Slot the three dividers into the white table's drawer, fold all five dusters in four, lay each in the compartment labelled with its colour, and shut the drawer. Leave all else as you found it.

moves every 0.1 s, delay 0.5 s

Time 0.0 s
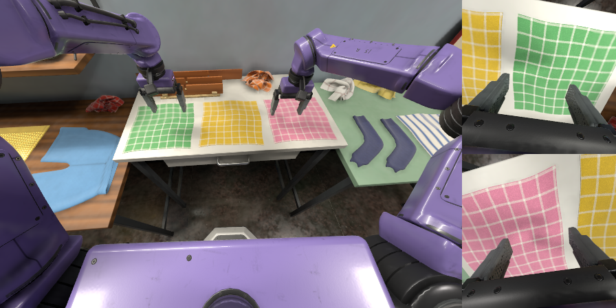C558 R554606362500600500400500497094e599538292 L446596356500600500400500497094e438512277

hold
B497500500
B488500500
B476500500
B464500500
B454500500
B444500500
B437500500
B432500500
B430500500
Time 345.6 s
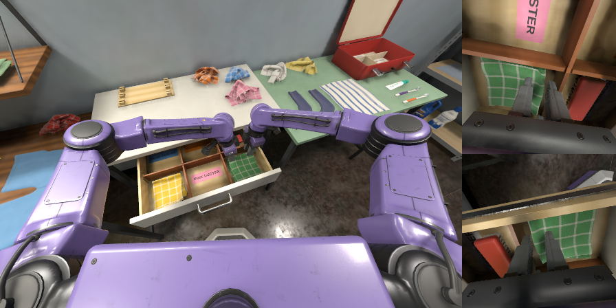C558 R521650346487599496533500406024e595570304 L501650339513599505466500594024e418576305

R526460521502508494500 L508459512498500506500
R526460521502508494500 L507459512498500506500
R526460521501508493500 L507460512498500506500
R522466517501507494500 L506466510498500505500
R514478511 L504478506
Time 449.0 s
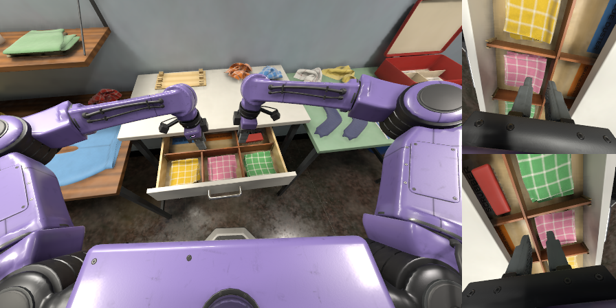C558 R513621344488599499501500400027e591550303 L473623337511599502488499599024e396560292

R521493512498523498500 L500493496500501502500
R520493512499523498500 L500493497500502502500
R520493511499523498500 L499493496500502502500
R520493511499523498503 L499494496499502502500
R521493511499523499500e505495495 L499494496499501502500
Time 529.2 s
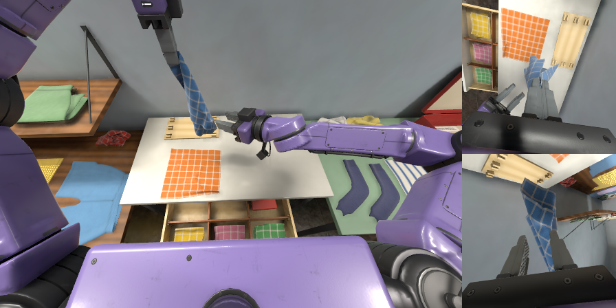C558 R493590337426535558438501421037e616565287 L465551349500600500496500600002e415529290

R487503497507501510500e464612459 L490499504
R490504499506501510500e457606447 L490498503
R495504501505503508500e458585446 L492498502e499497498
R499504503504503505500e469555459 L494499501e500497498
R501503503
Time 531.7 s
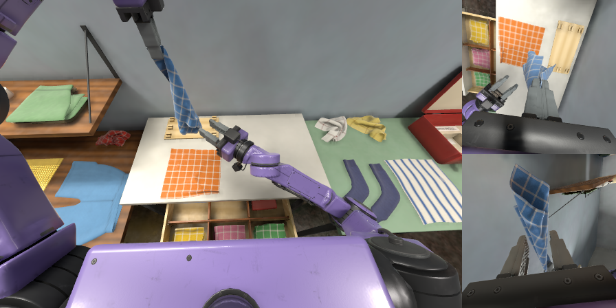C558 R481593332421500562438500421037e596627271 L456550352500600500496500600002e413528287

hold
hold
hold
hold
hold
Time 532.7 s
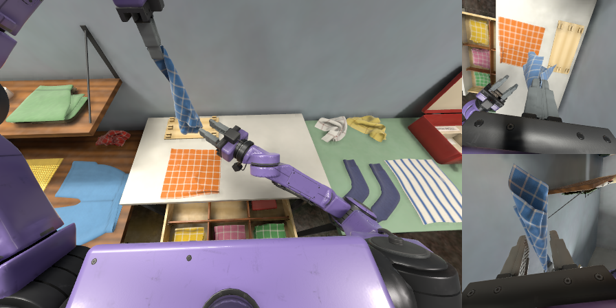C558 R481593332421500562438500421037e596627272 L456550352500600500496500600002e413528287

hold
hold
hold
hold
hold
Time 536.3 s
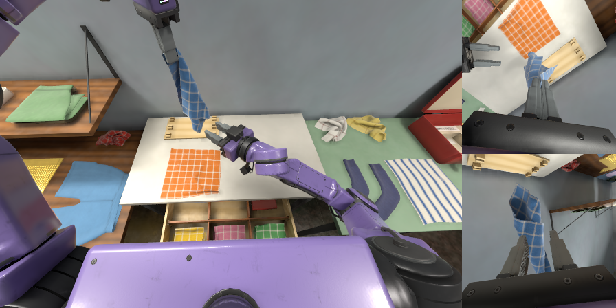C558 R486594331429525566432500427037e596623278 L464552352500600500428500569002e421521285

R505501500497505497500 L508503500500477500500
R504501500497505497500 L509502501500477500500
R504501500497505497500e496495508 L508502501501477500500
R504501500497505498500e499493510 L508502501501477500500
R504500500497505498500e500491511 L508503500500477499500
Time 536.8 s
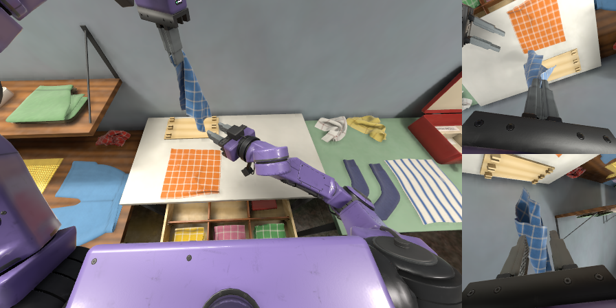C558 R488595331434531568428500430037e594623279 L467553353500600500411500547002e423520284

R504500501498505498500 L508503500500477499500
R504500501498505498500 L509502500500476500500
R504501501498505498500 L509502500500476500500
R503501501498505498500 L509502500500476500500
R503500501498505498500 L508503501500477500500
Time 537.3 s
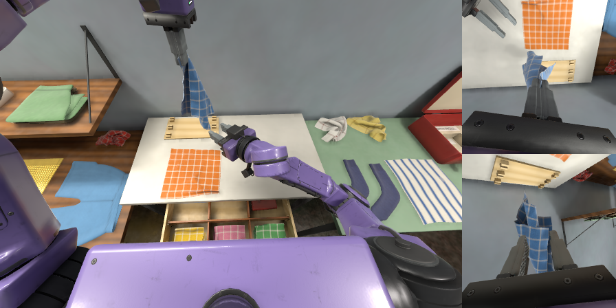C558 R490595331440536571424500435037e592622281 L470554353500600500401499517002e427518283

R503500502498506499500 L508503501500477500500e509498499
R503500502498506499500 L508503501500477500500e509499500
R502500502499506500500 L508502501500477500500
R502500502500506500500 L508502500500477500500
R502500502501506500500 L509502500500477500500
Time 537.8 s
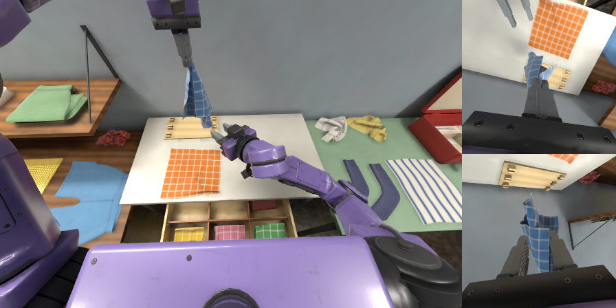C558 R491595331446540574419500441037e589621284 L474555353500600500402500482002e432516282

R502500503501506500500e495500502 L509502500500476500500
R502500503501506501500e498497504 L509503501500476500500
R502499503502506501500e500494506 L508503501500476500500
R501499503502506501500 L508503501501477500500
R501499503502506501500 L508502500501477500500
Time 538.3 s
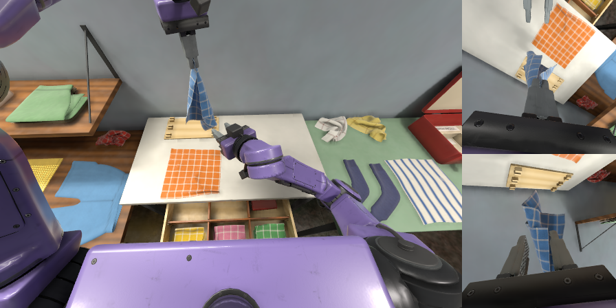C558 R492595332452541577415500447037e586622285 L476556353500600500410500456002e435515282

R501499503502506501500e495499504 L508502500500477500500
R501499503502506501500 L508502500500477500500
R501499504502506501500e496495507 L508503501500477500500
R501499504501506500500e496494507 L509503501500477500500
R501500504501507500500e496492509 L509503501500476500500
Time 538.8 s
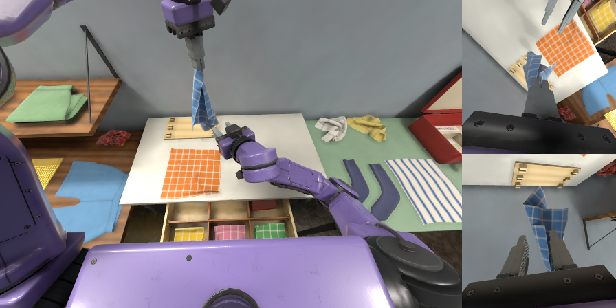C558 R493595333458539582411500455037e585621286 L480557354500600500431500428002e441514281

R501500503501507500500e495493508 L509502500500476500500
R501500503501506501500 L508502500500478500500
R501499503501504501500 L505501500500484500500
L503501500
R500500501500501500500
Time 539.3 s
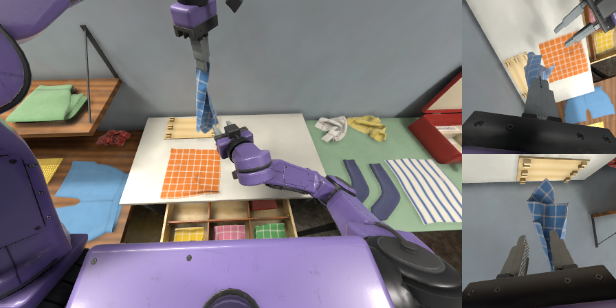C558 R493595334464537586408500461037e583620288 L483558354500600500453500412002e444514280

hold
hold
hold
hold
R500499501500502500500 L503500500500492500500
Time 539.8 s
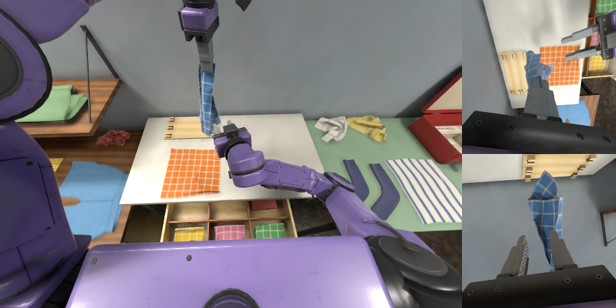C558 R494595336470536588405500468037e582619290 L486559354500600500478500403002e448514280

R501499502500504500500 L505501500500485500500
R501500503500506500500e491499504 L507502501500479500500
R501500503501507500500 L507503501500479500500
L506502501500484500500
hold
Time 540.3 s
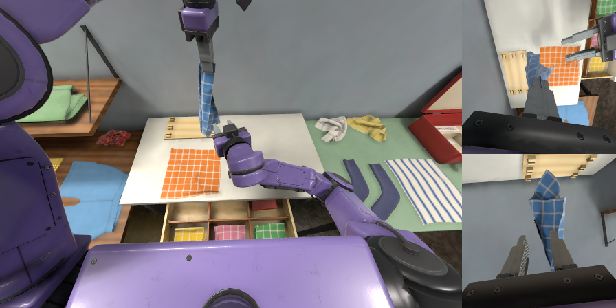C558 R494595336471536589405500469037e581619290 L486559354500600500478500402002e448514280

R500499501500501500500
R500500500
hold
hold
hold
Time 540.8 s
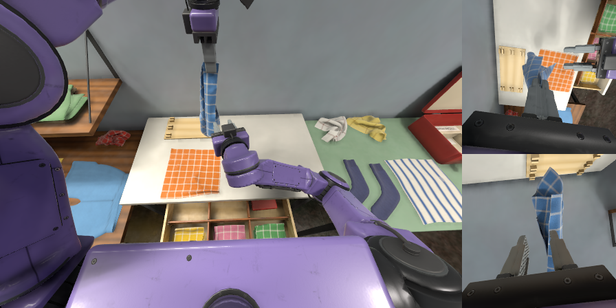C558 R494595337477535591403500475037e578619291 L488560354500600500502500400002e452515280

hold
hold
hold
hold
hold
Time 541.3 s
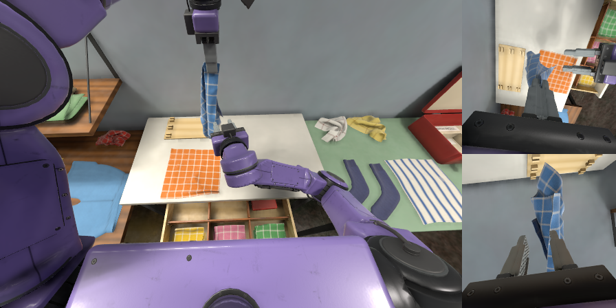C558 R494595337477536591403500476037e578619291 L488560354500600500504500400002e452515280

hold
hold
hold
hold
hold
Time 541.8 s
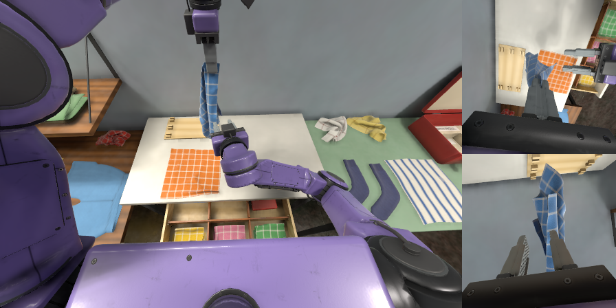C558 R494595337477536591403500476037e578619291 L488560354500600500504500400002e452515280

hold
hold
hold
hold
hold
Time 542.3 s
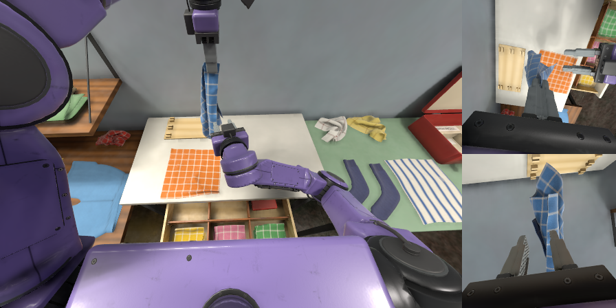C558 R494595337477536591403500476037e578619291 L488560354500600500504500400002e452515280

hold
hold
hold
hold
hold
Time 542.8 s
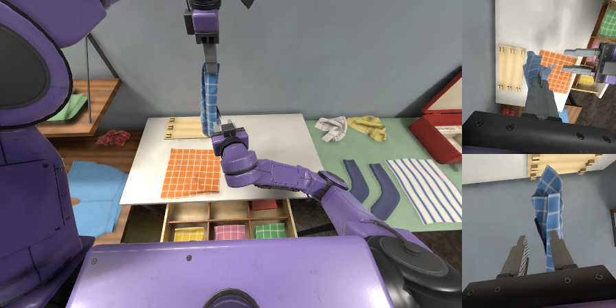C558 R494595337477536591403500476037e578619291 L488560354500600500504500400002e452515280

hold
hold
hold
hold
R501501508
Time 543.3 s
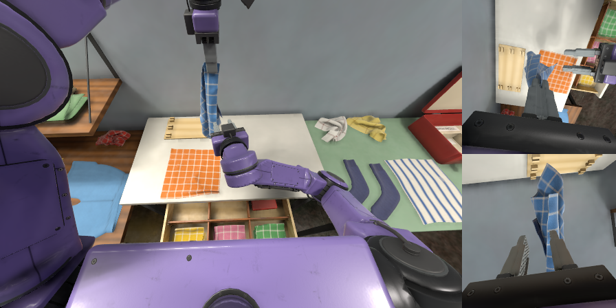C558 R494595337477536591403500476037e578619291 L488560354500600500504500400002e452515280

R502503515
R503505522
R503507524
R503506525
R502506524
R500506521
R499506518
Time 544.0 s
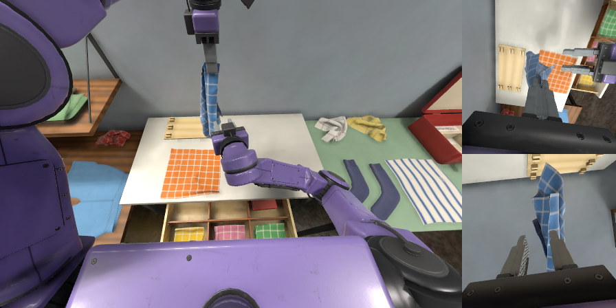C558 R494595339477535591403500476037e579618292 L488560354500600500504500400002e452515280

R498506515
R497505513
R497505513
R497505513
R496505513
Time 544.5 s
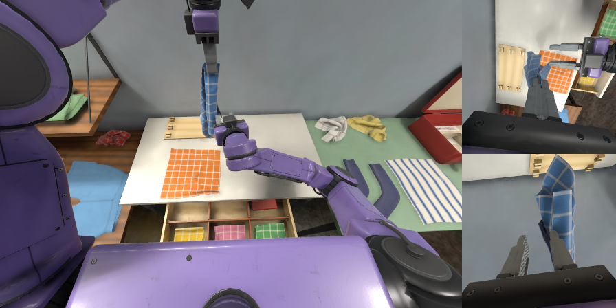C558 R495598349477536591403500476037e583614294 L488560354500600500504500400002e452515280

R496505513
R496505513
R497504513
R498503509
R499502505
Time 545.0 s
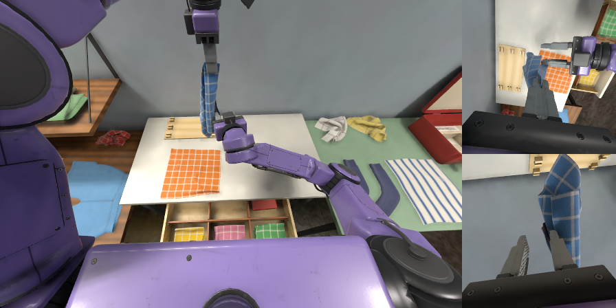C558 R494600354478536591403500476037e584612295 L488560354500600500504500400002e452515280

hold
hold
hold
hold
hold
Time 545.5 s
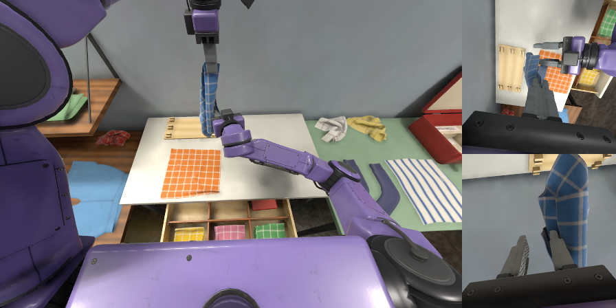C558 R493602359477536591403500476037e583611296 L488560354500600500504500400002e452515280

hold
hold
hold
hold
hold
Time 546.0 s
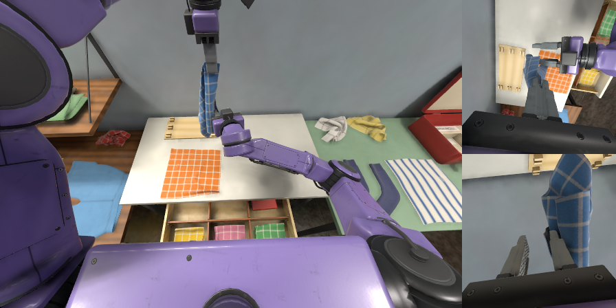C558 R493602359477536591403500476037e583611296 L488560354500600500504500400002e452515280

hold
hold
hold
hold
R499500501500500500492
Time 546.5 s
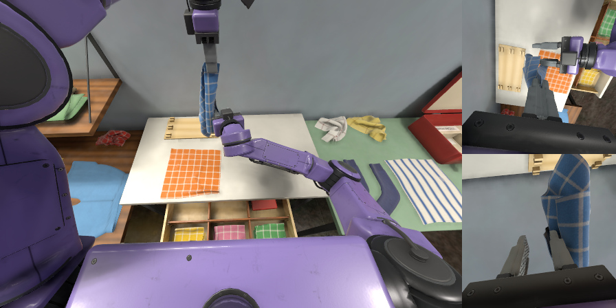C558 R493602359477536591403500476037e583611296 L488560354500600500504500400002e452515280

R497500501500500500484
R496501502
R496501502500500500492
R496501502
R497501502
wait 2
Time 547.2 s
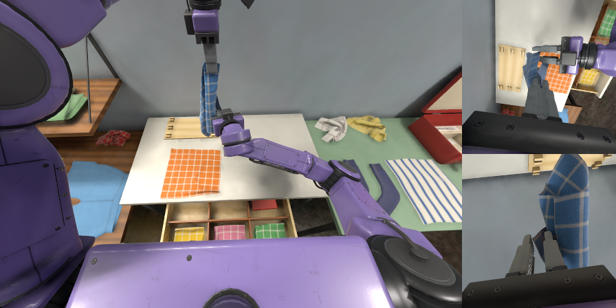C558 R493602359477536591403500476021e583611296 L488560354500600500504500400002e452515280

R499500500
R499500500500500500494
R499499500500500500494
hold
hold
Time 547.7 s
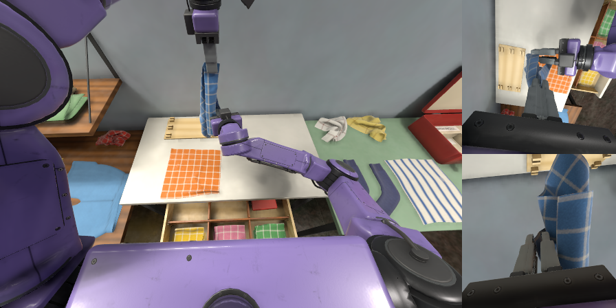C558 R491602360477536591403500476013e582611297 L488560354500600500504500400002e452515280

hold
R500500499500500500495
hold
hold
hold
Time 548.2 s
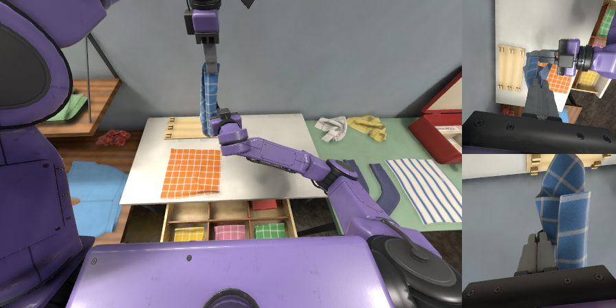C558 R491602360477536591403500476005e581610297 L488560354500600500504500400002e452515280

hold
hold
hold
hold
hold
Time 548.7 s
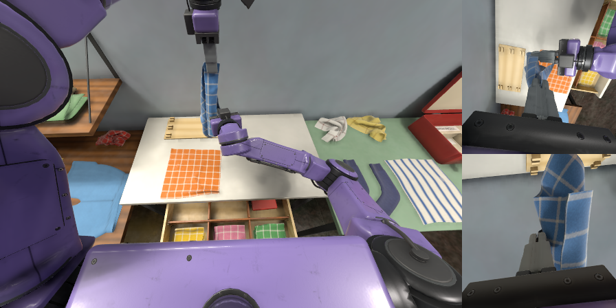C558 R491602360477536591403500476002e581611297 L488560354500600500504500400002e452515280

hold
hold
hold
hold
hold
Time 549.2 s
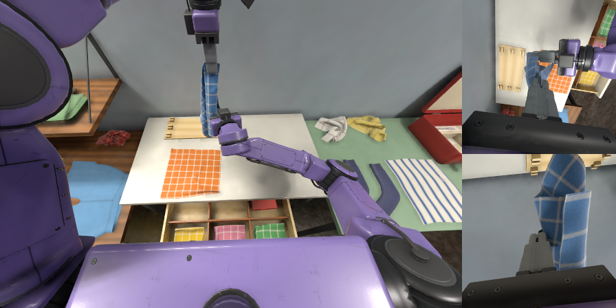C558 R491602360477536591403500476002e581611297 L488560354500600500504500400002e452515280

hold
R505498500497497499500 L501498499500507500500
R510496500495494499500 L503496499500514500500
R514494500493491498500 L504494498500520500500
R516494499492490498500e524489497 L505493498500522500500
R517494499492490497500e524489497 L504493499500522500500e495502504
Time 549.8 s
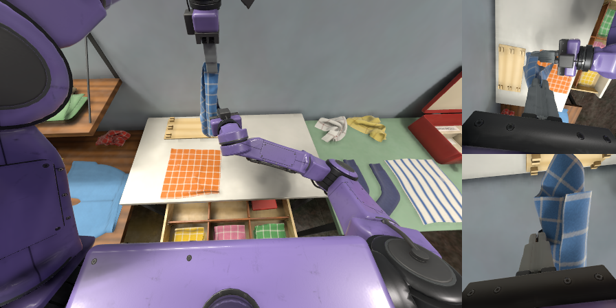C558 R491602360477536591403500476002e581611297 L488560354500600500504500400002e452515280

R518494499491490497500e523488496 L504494499500523500500e495503505
R518494499491490496500 L503495499500523500500e495503505
R518494500491490496500 L504495499500524500500e497503504
R519494499492489496500 L504495499500524500500e498503503
R520494499492489496500 L504496499500524500500e499503503
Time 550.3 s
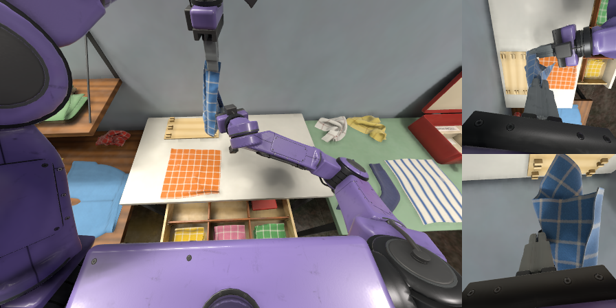C558 R495601360471542586405500468002e587608297 L489558354500600500484500401002e451515280

R520494499492489496500e525478496 L504496499500523500500e499503503
R520494499492490496500e525473496 L504497498500523500500e498503503
R520494499492490495500 L504497498500523500500
R521494499492490495500 L504498499500523500500
R522494499492490495500e519477494 L504499499500523500500
